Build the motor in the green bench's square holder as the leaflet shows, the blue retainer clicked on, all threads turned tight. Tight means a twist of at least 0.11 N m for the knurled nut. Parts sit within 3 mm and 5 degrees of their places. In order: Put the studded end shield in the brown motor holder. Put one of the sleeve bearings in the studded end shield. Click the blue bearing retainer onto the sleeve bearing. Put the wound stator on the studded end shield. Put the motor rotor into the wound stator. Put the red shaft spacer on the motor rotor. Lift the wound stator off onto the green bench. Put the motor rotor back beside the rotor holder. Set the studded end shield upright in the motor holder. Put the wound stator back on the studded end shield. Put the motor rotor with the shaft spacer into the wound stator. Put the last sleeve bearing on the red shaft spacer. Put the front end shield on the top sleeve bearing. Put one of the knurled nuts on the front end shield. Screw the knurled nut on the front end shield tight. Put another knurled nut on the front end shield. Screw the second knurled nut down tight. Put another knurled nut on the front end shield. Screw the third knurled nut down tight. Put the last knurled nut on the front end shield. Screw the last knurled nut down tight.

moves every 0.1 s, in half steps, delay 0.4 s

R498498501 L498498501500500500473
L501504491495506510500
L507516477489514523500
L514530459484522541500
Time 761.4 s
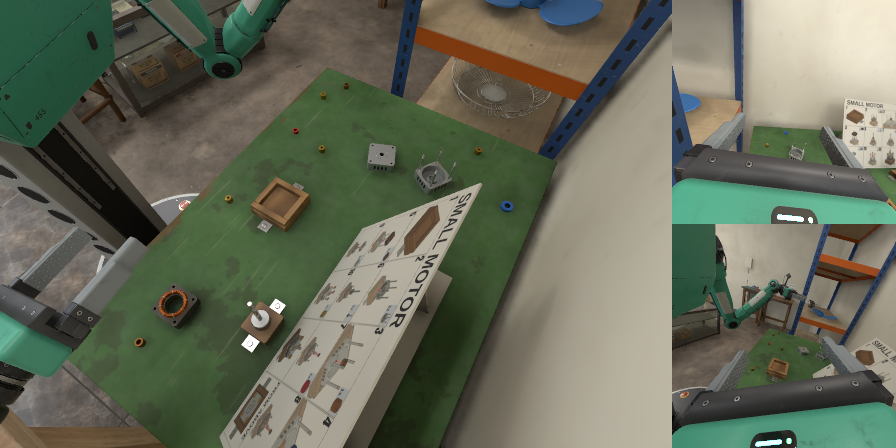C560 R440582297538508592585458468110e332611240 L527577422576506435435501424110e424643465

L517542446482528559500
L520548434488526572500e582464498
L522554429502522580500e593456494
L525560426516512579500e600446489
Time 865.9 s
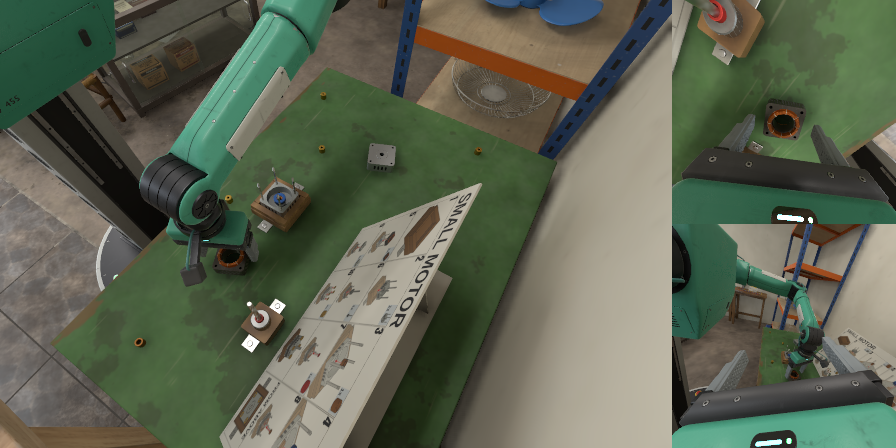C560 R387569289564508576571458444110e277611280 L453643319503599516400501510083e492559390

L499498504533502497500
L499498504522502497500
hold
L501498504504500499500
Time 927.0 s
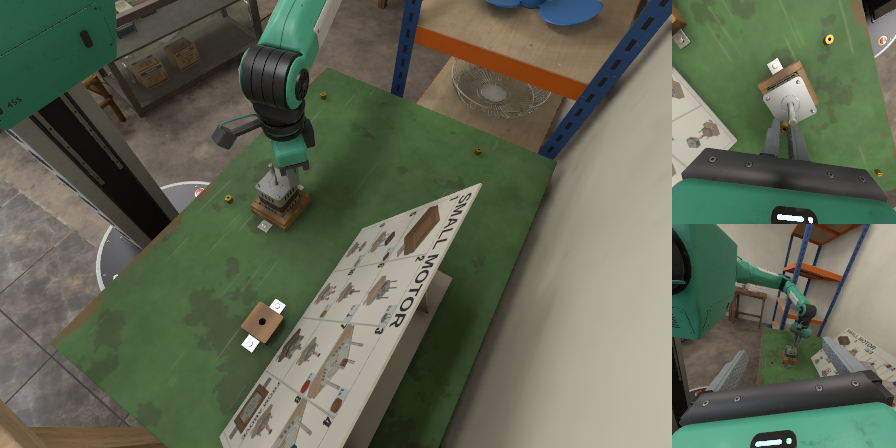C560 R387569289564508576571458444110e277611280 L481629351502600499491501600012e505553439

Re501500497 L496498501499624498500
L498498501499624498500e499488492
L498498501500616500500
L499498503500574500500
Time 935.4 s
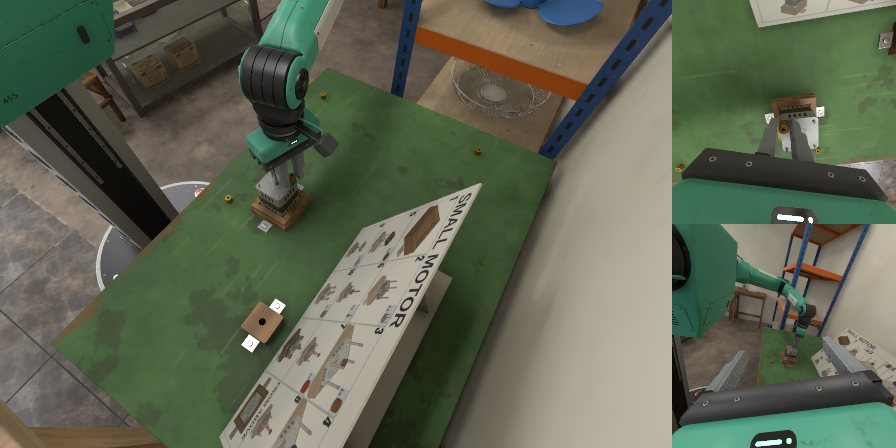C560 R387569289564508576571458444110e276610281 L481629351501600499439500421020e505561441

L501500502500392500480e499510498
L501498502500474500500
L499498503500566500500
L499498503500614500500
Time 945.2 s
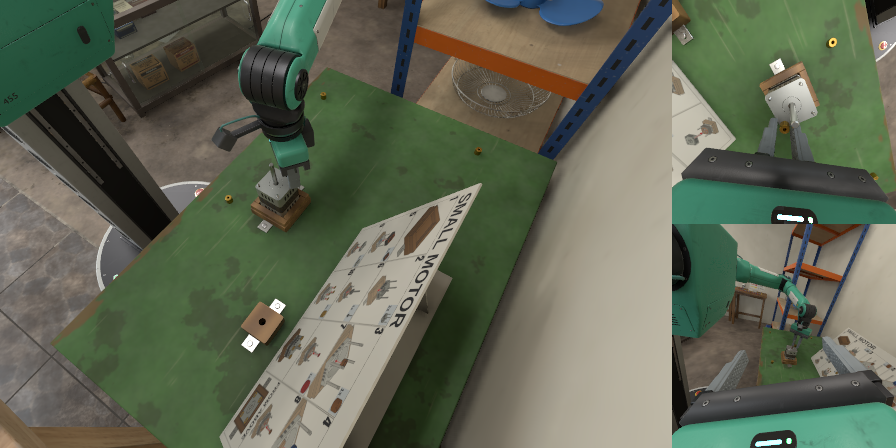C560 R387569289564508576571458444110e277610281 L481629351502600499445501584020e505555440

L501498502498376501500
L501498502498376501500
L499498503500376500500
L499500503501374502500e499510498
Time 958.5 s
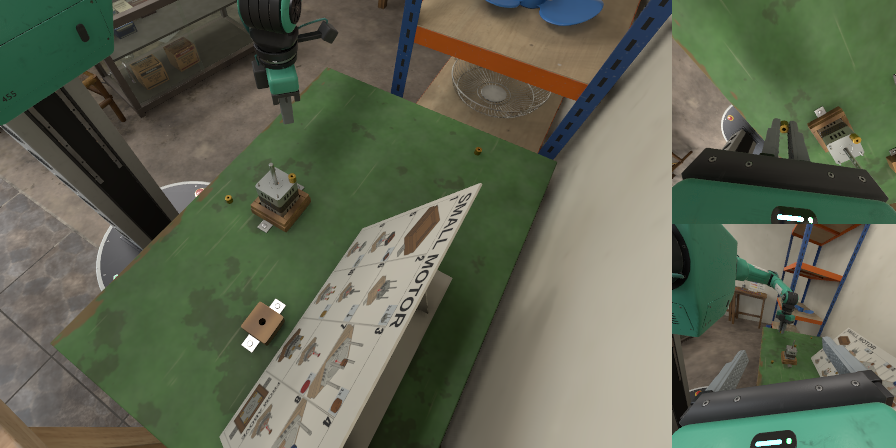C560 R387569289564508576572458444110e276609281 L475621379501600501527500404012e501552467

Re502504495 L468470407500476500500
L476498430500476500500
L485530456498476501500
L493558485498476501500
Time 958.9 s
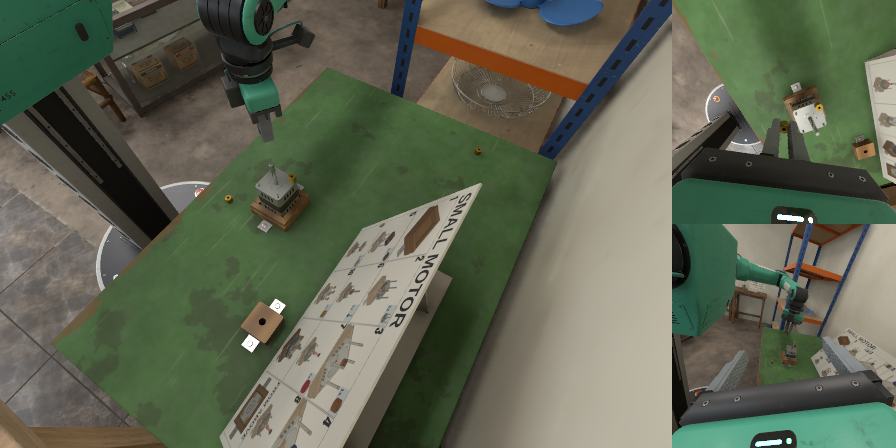C560 R387570289564508576571458444110e277611281 L468612359501600500543500410012e505548444

L499560498499478498500
L499552503499478498500
L499538503500478500500
L499520503500486500500
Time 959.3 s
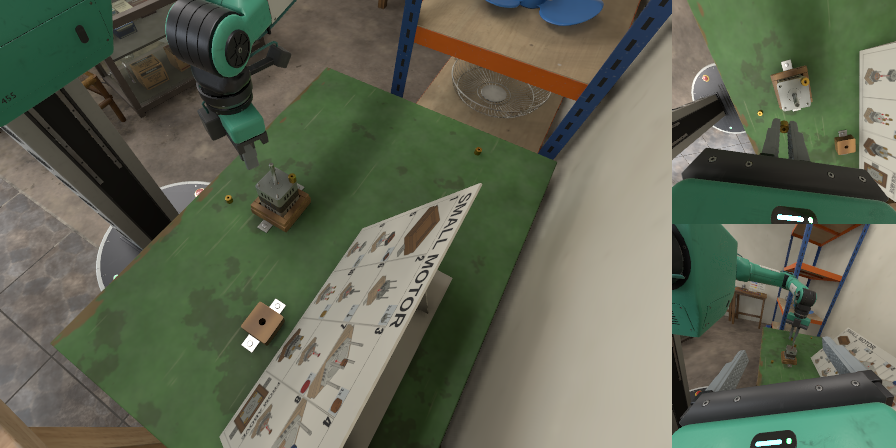C560 R387569289564508576571458444110e276610281 L465616348500600500558500419012e505550431

hold
hold
hold
hold
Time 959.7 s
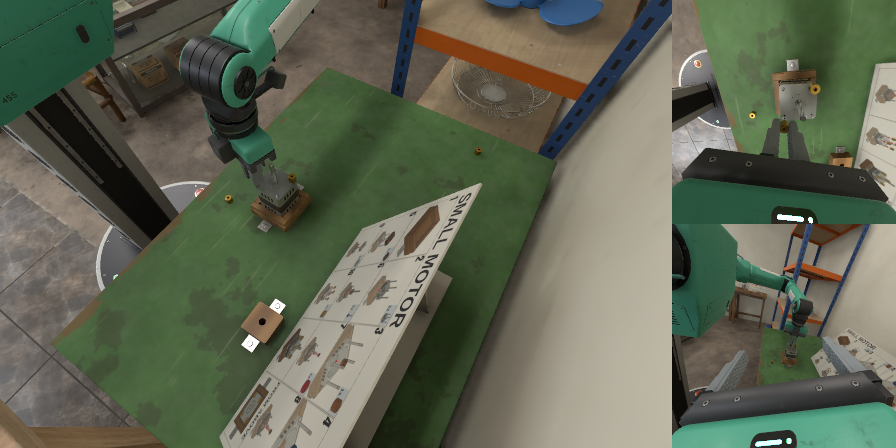C560 R387569289564508576571458444110e276610281 L465625348501600500569500428012e505555430

hold
L501498504
hold
L499498504
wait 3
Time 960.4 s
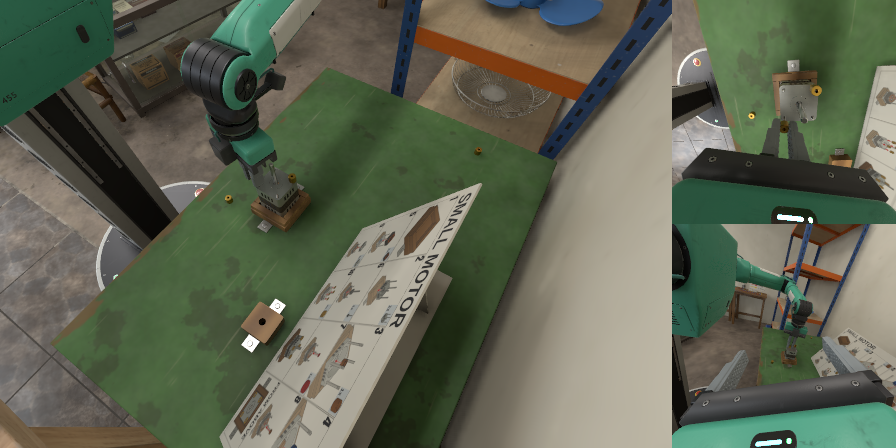C560 R387569289564508576571458444110e276610281 L465625348501600500569500428012e505555431

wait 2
L501500502498500501500
L501504504
L501508504
L501508504
L501508502
L499508503
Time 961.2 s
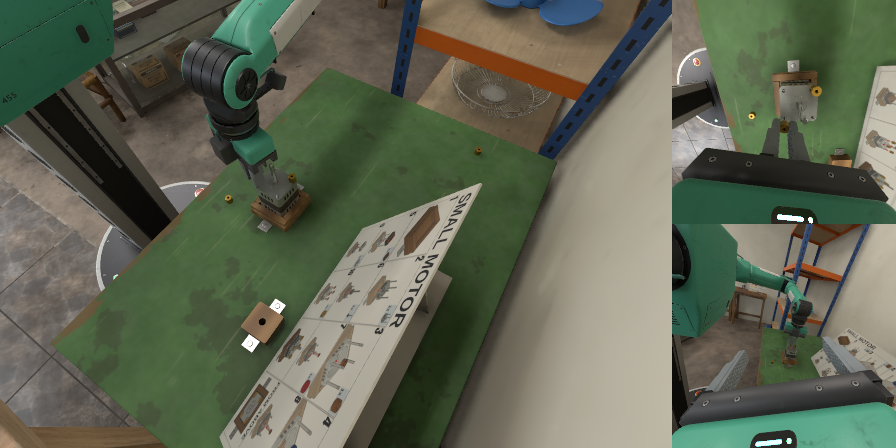C560 R387569289564508576571458444110e276610281 L465625348501600500569499428012e505555431

L499510503
L499508503
L501506502
hold
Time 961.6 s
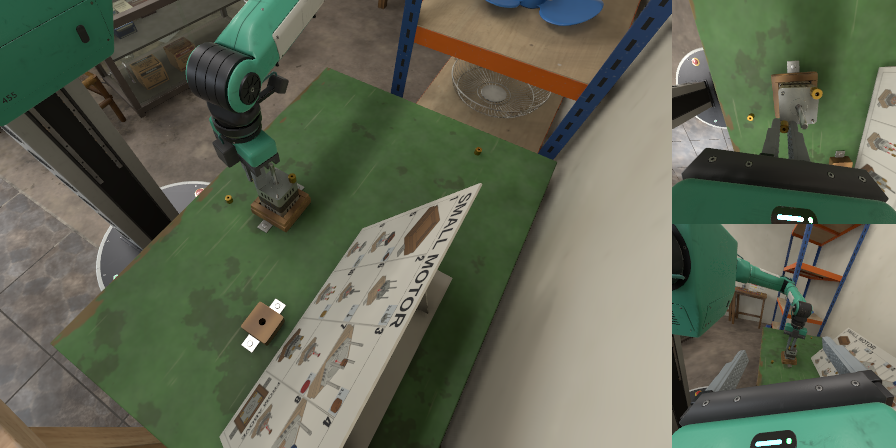C560 R387569289564508576571458444110e276610281 L465627348500600500569499428012e505557431

hold
L499500503498548501500
L499500503498598501500
L499500503498622501500
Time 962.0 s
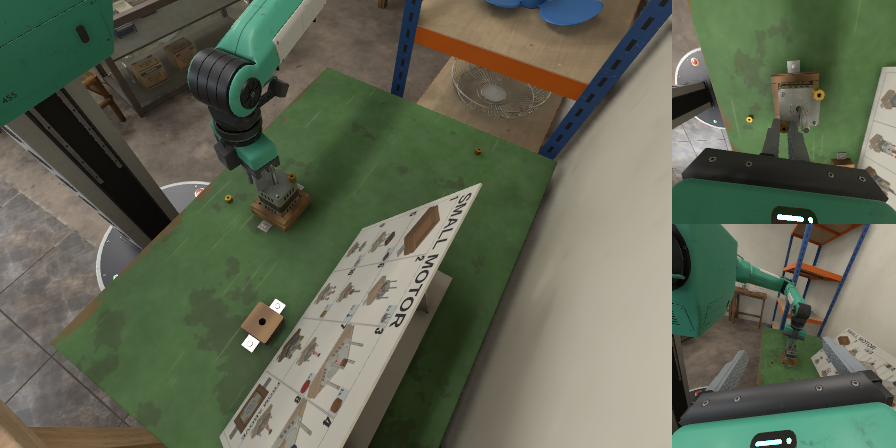C560 R387569289564508576571458444110e276610281 L465629348501600500569499428012e505557431

L499500503500622500500e501486496
Re501500497 L499500503497622499500
L499500503497624499500e501482497
L501500502498624501500
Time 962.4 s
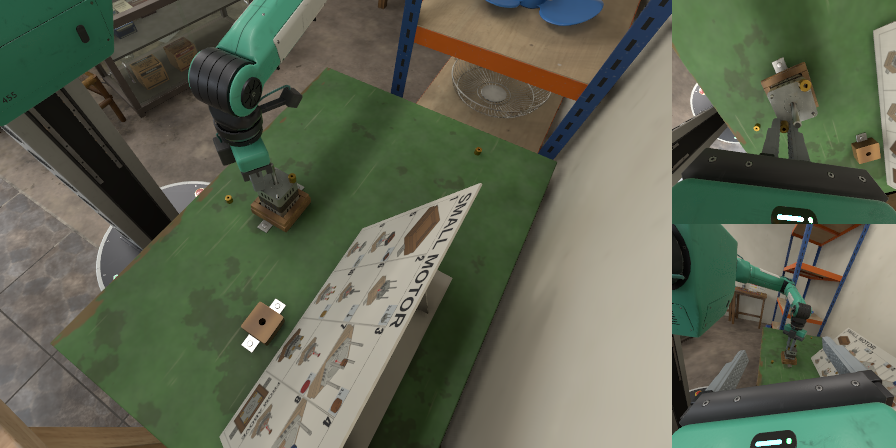C560 R387569289564508576571458444110e276610281 L465629348500600500521500402012e505557431

L501500502500624500500
L499500503498622501500
L499500503498622501500e501486497
L499500503498624501500
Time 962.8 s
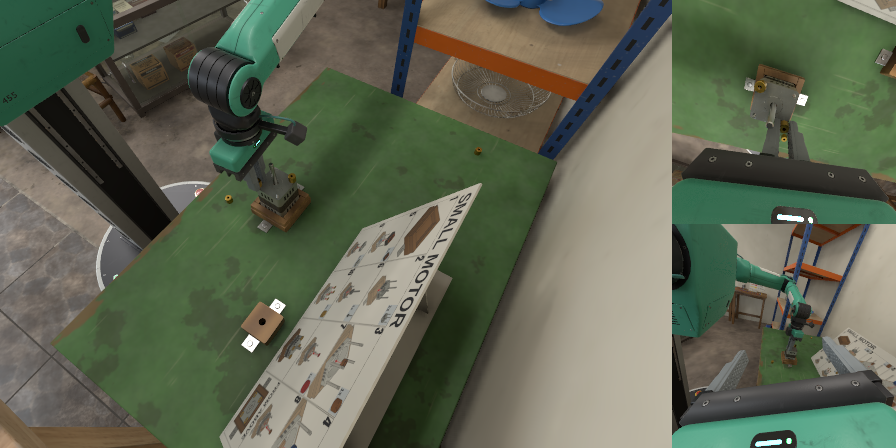C560 R387569289564508576571458444110e276610281 L465629348500600500437500422012e505553430

L499500503498624501500
L499500503498624501500e501492497
L499500503498624501500
L499500503498624501500
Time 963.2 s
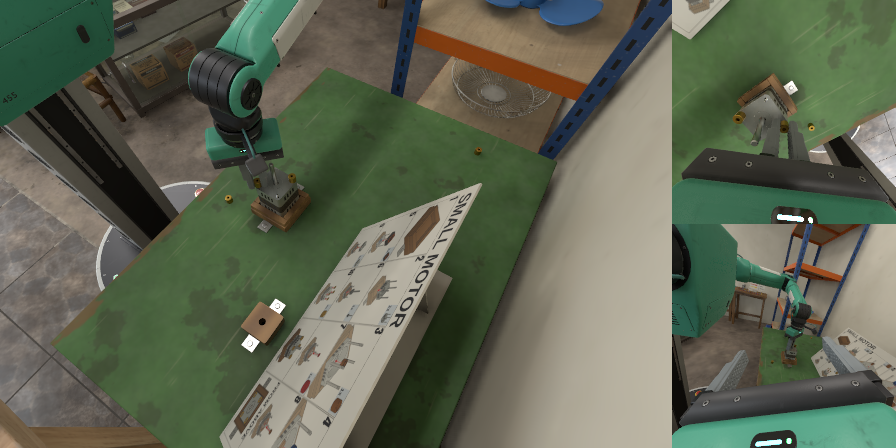C560 R387569289564508576571458444110e277610281 L465629348500600500400500499012e505551429

L499500503498622501500e500492500
L499500503498622501500
L499500503498624501500
L499500503498624501500e499492498
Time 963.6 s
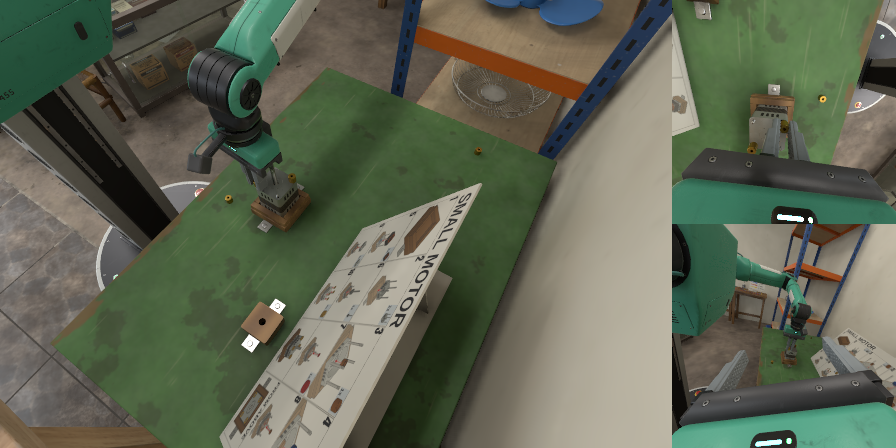C560 R387569289564508576571458444110e276609282 L465629348501600500445500584012e505549429

L499500503498624501500
L499500503498624501500
L499500503498624501500e497492492
L499500503498622501500
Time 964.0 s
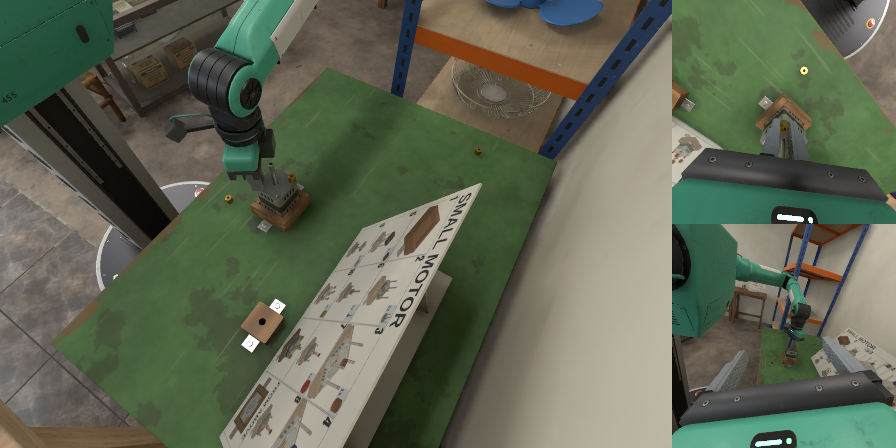C560 R387569289564508576571458444110e276610281 L466629348500600499520500598012e505547429

L499500503497622499500
L499500503497624499500e498494494
L499500503498616501500
L499500503500574500500
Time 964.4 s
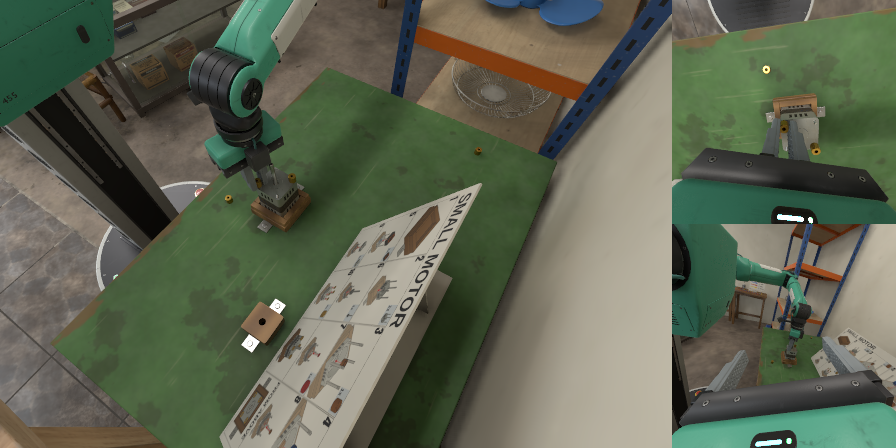C560 R387569289564508576571458444110e277610281 L465629348500600500588500547012e504545428

L499498503500528500500
hold
hold
L499500503500450500510
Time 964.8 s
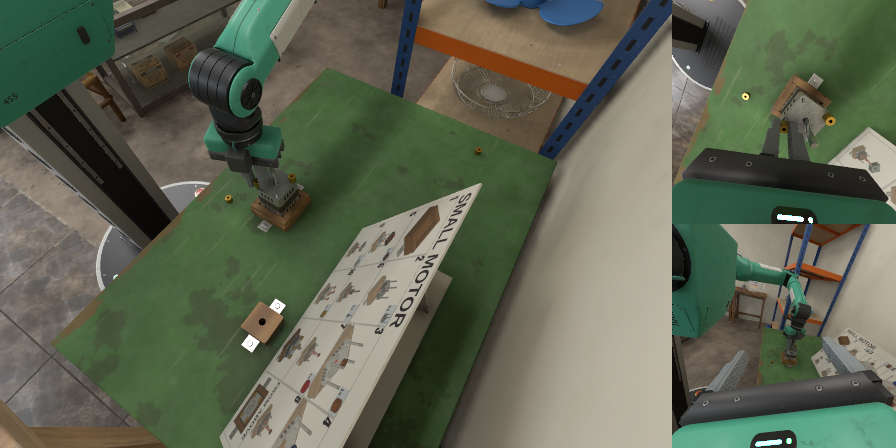C560 R387569289564508576571458444110e277610281 L465629348500600500597500474012e504544428

L499500503500400500508e499506498
L499498503500378500500
L501498502500376500500
L501498502501374502500e501506502
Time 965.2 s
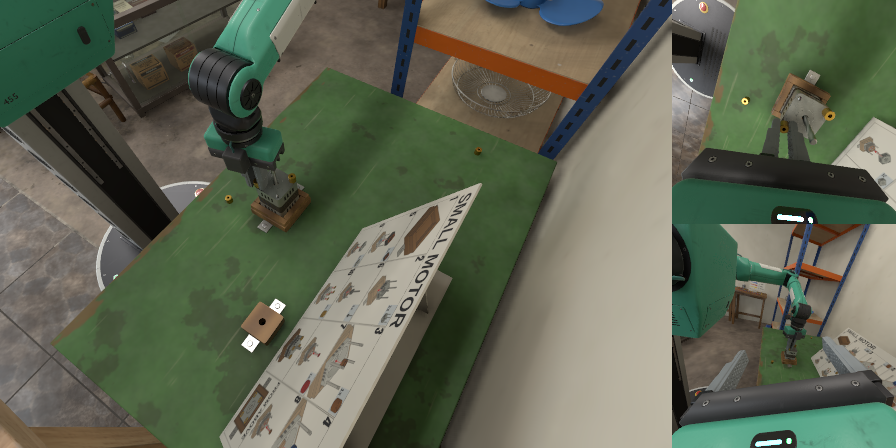C560 R387569289564508576571458444110e277610281 L465629348500600500600500494021e504544428

L501498502501374502500
L499498503502376499500
L499500504502376499500
L499498503500376500500e501506504
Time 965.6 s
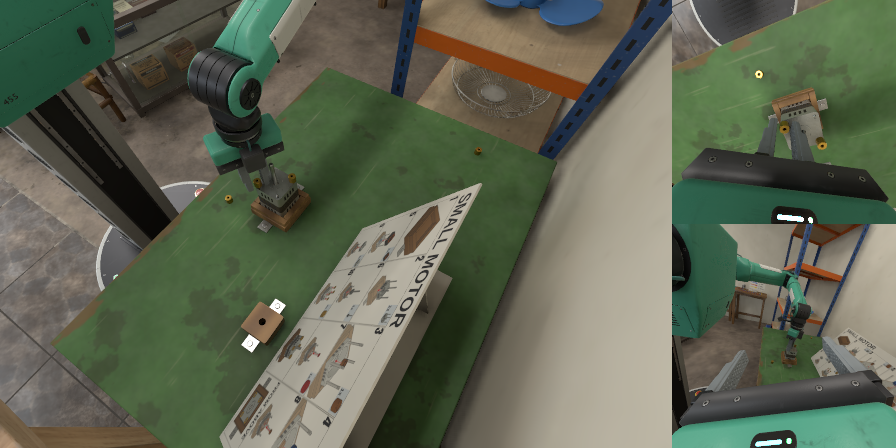C560 R387569289564508576571458444110e277610281 L465629348500600499575500566020e505546428

Re501500497 L499498503500374500500
L499500503500374500500
L499502503500376500500e501510504
Re501498496 L501496502500376500500
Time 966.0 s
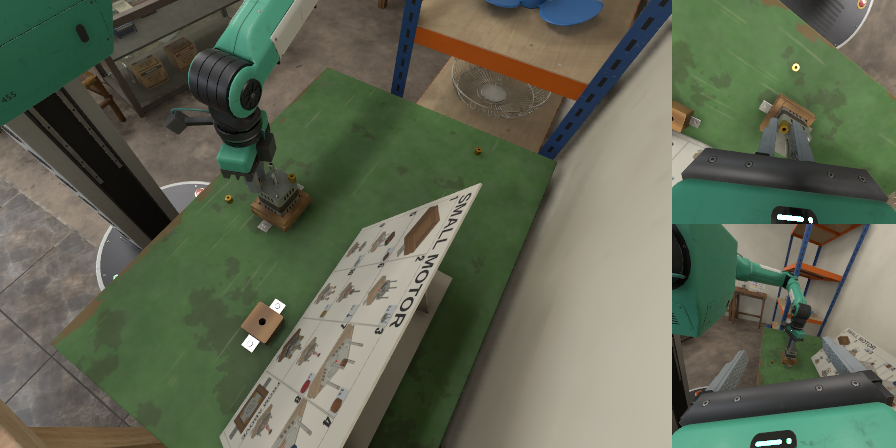C560 R387569289564508576571458444110e276609281 L465629348500600500495500600020e505547429

L501498502502376499500
L499500503503374501500e501512502
L501498502500374500500
L499500504500376500500
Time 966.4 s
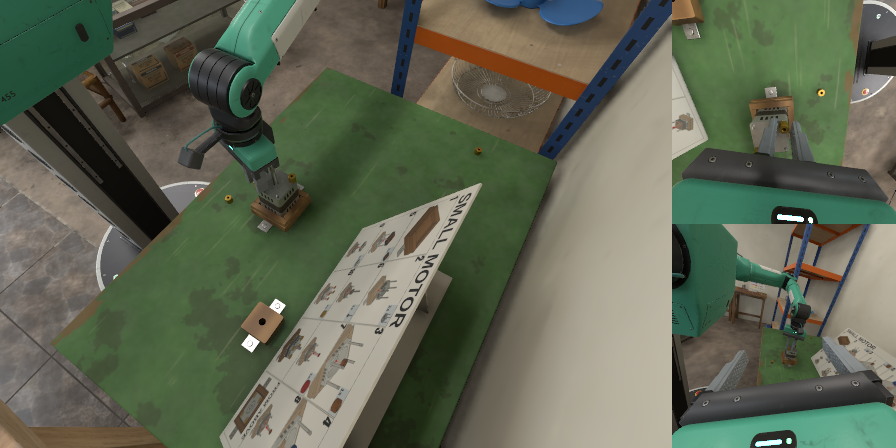C560 R387569289564508576571458444110e276609281 L465629348500600499419501558020e505549429

L499498504500376500500e499514503
Re501500497 L499498503502376499500
L499500503502374499500e499508498
L499500503500374500500
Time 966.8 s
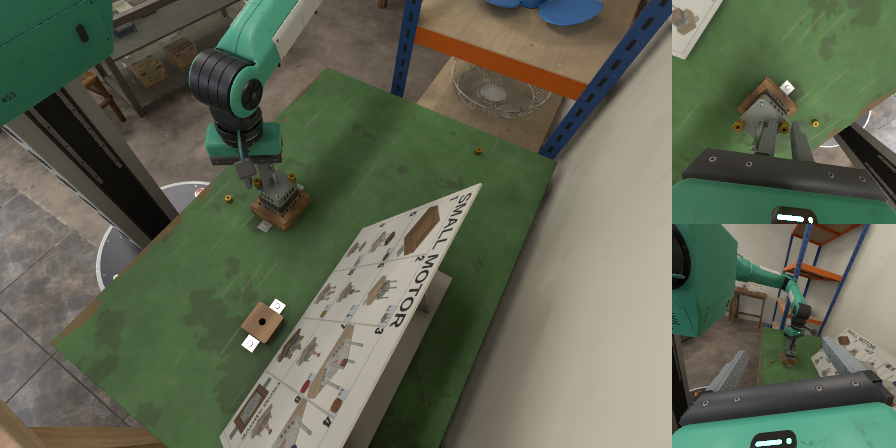C560 R387569289564508576571458444110e276610281 L465629348500600499404500473020e505552430

L501496502500376500500
L499500503500376500500e501512502
Re502502493 L501500502502392499480
L498498501500474500500
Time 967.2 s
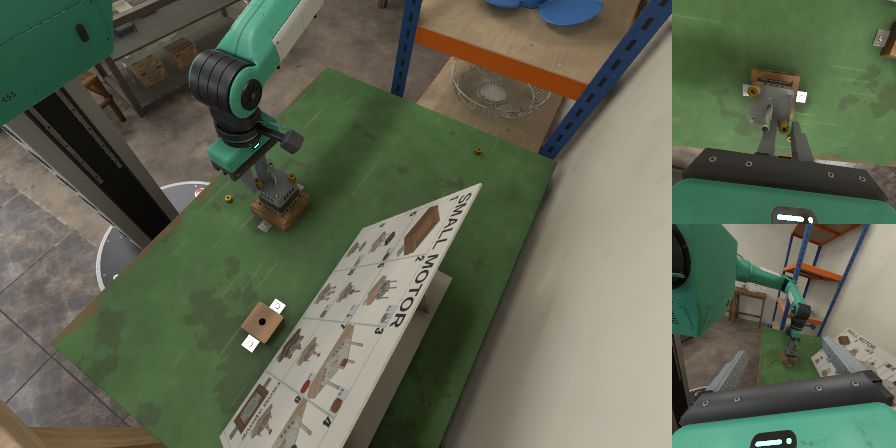C560 R387569289564508576571458444110e276610281 L465629348500600499462500408020e505554431

L499496503500566500500
L498496505498614501500
L499496503498624501500
L499496503498626501500
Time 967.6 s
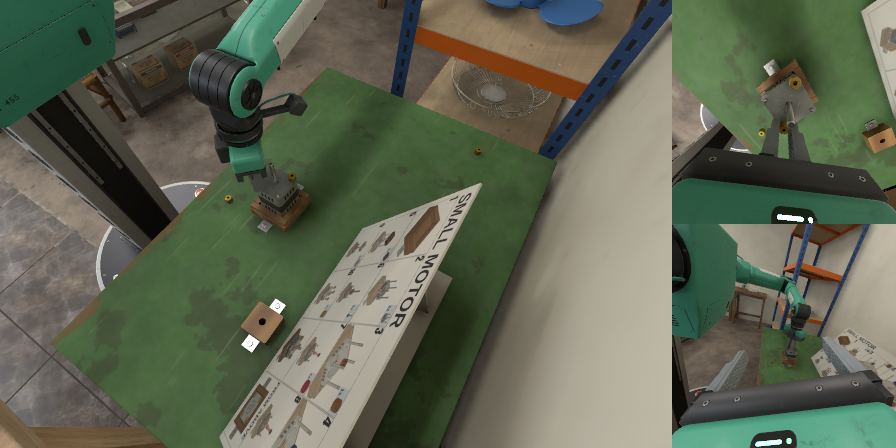C560 R387569289564508576572458444110e277610281 L465629348500600499515499401013e505555431

L499496503500626500500e499486492
L499496503498626501500
L499496503498624501500
L499496503498624501500e501486497
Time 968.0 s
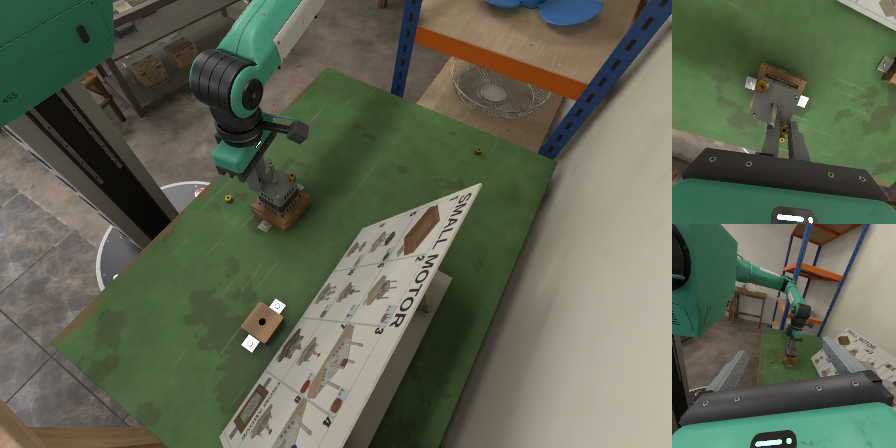C560 R387569289564508576571458444110e276610281 L466629348500600500442500419013e505554431

L499496503498624501500
L499496503498624501500
L499496503498626501500e499488496
Re501500497 L499496503498626501500
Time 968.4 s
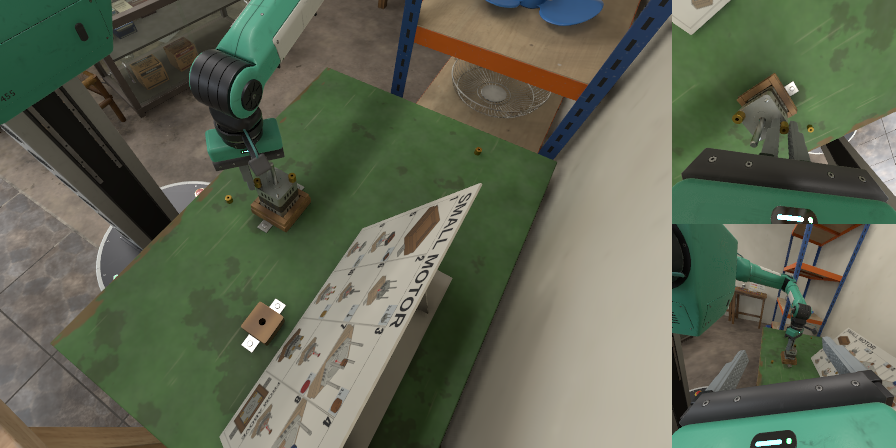C560 R387570289564508576571458444110e276610281 L466629348500600500400500506013e505551430

L499496503498624501500
L499496503498624501500
L499498503498626501500
L499498503500626500500e501488496
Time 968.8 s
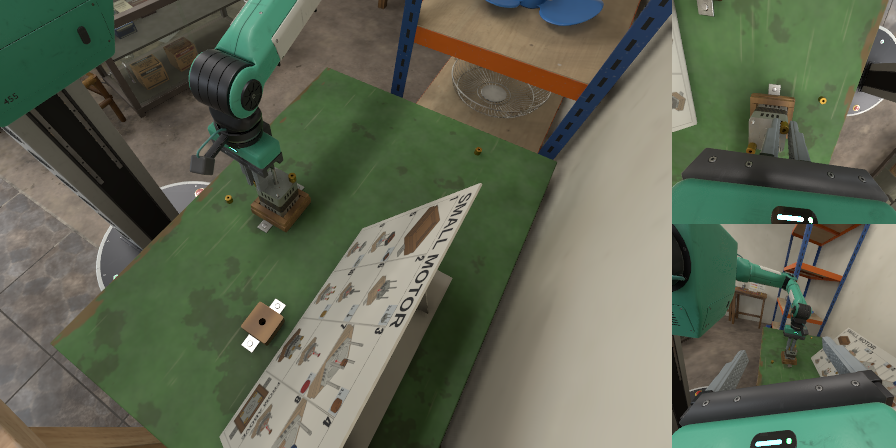C560 R387569289564508576571458444110e277611281 L465629348500600500443500582013e505549429

Re501498497 L499496503500624500500
L499496503498624501500
L499496503497626499500e500490500
L501496502497626499500
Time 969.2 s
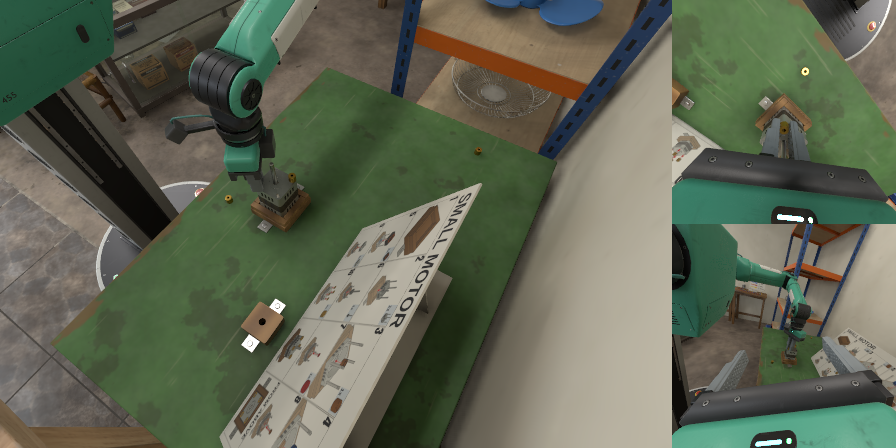C560 R387569289564508576571458444110e276609282 L465629348500600500518500598013e505547428

L499496503499624498500
L499496503499624498500
L499496503498618501500e500488500
L499496503498576501500
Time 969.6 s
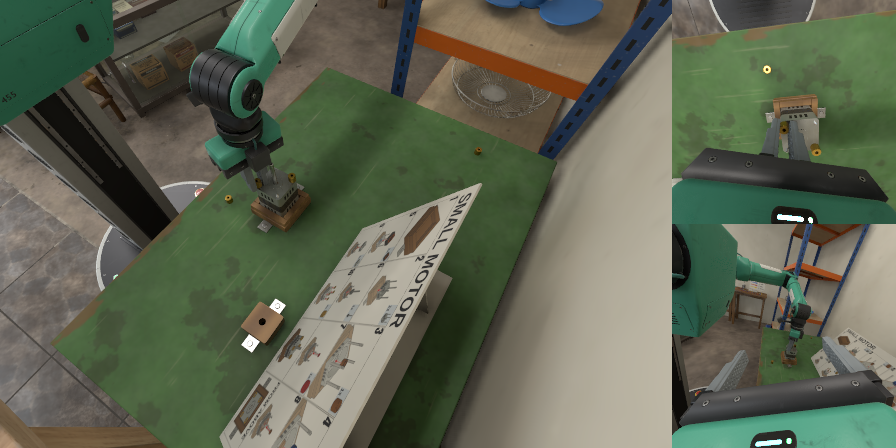C560 R387569289564508576571458444110e276609281 L465629348500600499588500547013e505545428

L499496503500530500500
hold
hold
hold
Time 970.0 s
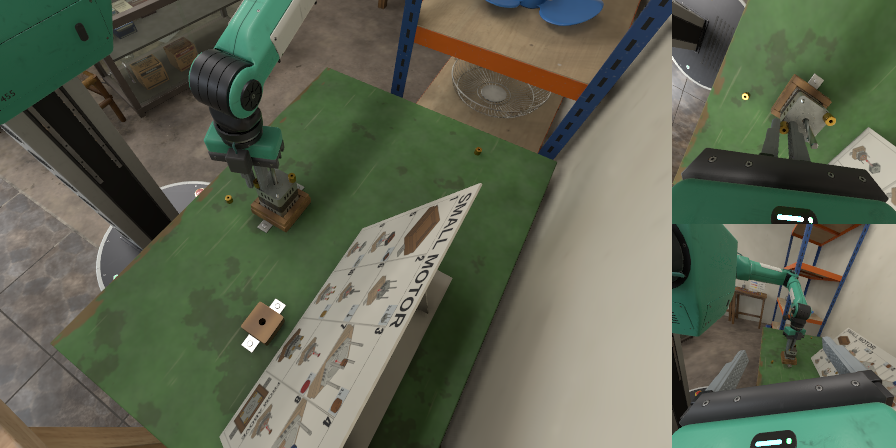C560 R387569289564508576571458444110e276609282 L466629348500600499596500474013e504543427

hold
L499494503
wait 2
L499494503500450500510
L499494503500400500507
L499496504500376500500
L499498503500376500500e501504504
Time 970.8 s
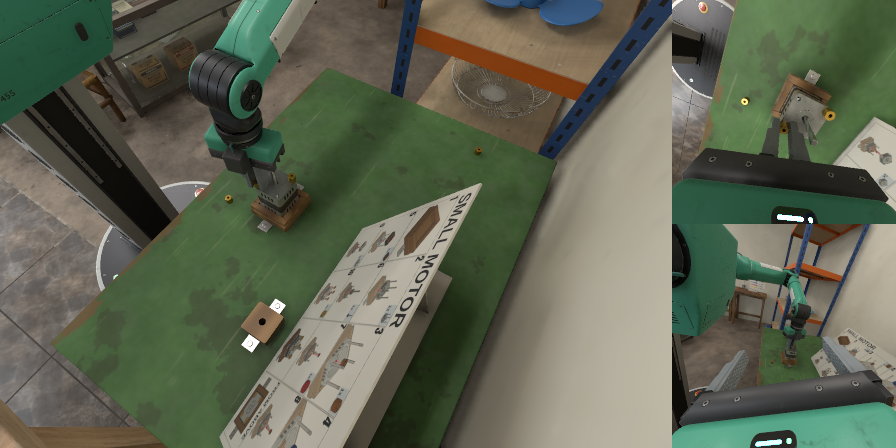C560 R387569289564508576571458444110e276609282 L465629348500600500596500471013e504543427

L499500503503376501500
L499500503503374501500
L499500503500374500500
L499498503500376500500e501504502
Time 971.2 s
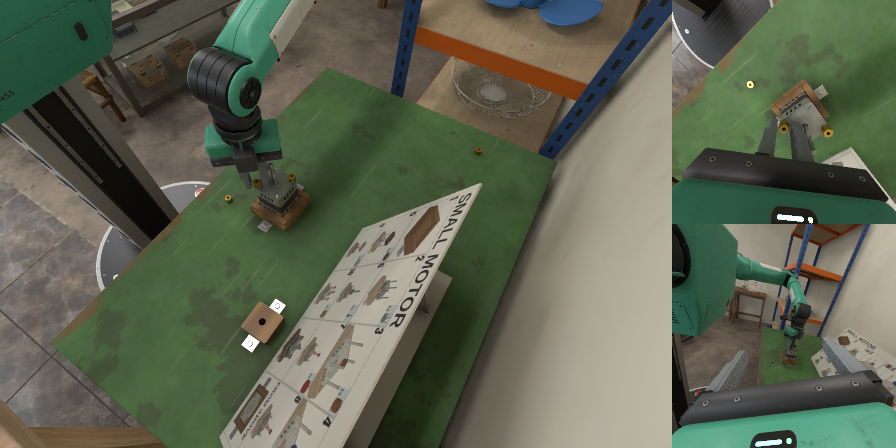C560 R387569289564508576571458444110e276609282 L465629348500600499593500538020e505545428

Re502502493 L499498503500376500500
L501498502500374500500
L499500503500374500500e502510506
Re501498497 L501496502500376500500
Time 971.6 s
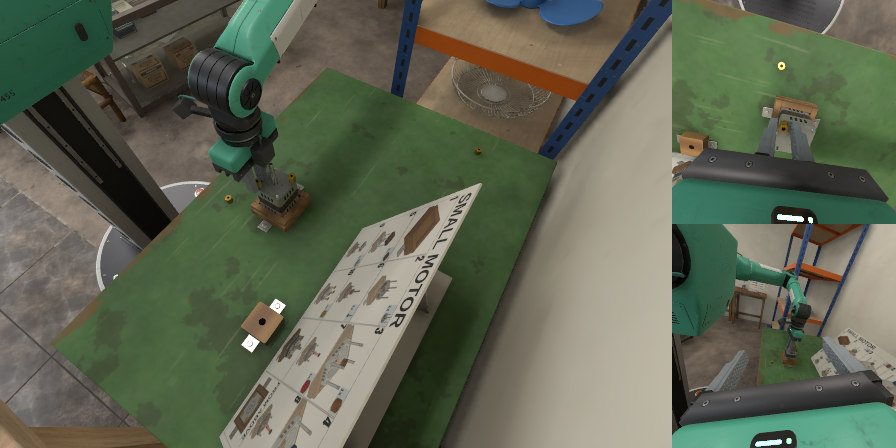C560 R387569289564508576571458444110e276609282 L465629348500600499528500596020e505547428

L499500504503376501500e500508500
L499502504503376501500
L500496500500374500500
L499498503500374500500
